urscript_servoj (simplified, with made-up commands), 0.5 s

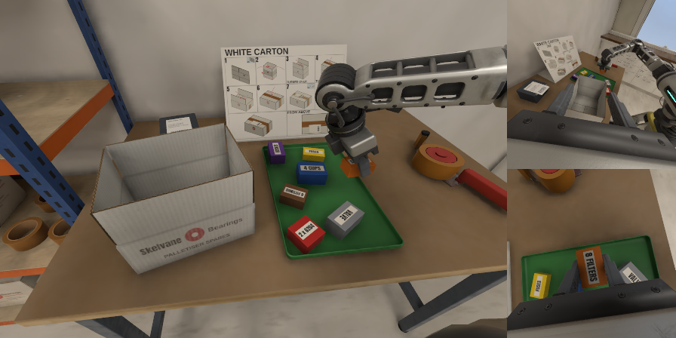R joints 113 60 -120 110 -99 102 147, 395 -384 110, -9 -49 -87, -98 18 0, 40. L joints 78 62 -42 90 140 -79 135, 447 212 393, 12 -94 -31, -99 -13 -1, 63. Torso joints 327. Base. Head -20 41. Camera 119 -28 428, 71 -25 -66, -34 -94 0
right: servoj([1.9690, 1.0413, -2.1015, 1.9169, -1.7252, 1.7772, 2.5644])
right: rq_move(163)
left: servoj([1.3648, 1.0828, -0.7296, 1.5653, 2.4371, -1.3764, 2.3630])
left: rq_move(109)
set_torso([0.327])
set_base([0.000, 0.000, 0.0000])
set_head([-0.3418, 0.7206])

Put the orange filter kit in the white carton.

right: servoj([2.0738, 0.8088, -2.0681, 1.8372, -1.5051, 1.8625, 2.6703])
right: rq_move(184)
left: servoj([1.3637, 1.0840, -0.7294, 1.5660, 2.4377, -1.3764, 2.3622])
set_base([0.000, 0.000, -0.0002])
set_head([-0.3396, 0.7206])
